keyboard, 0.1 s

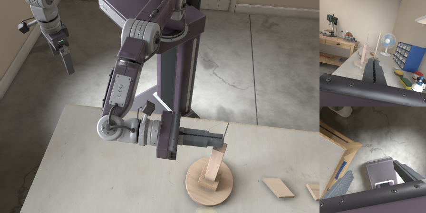R -350 756 790, 0 100 0, -60 0 80, 110. L 141 623 376, 99 0 -13, -13 1 -99, 2. Camera 861, 0 79 61, 100 0 0

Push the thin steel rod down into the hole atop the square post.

L> x2
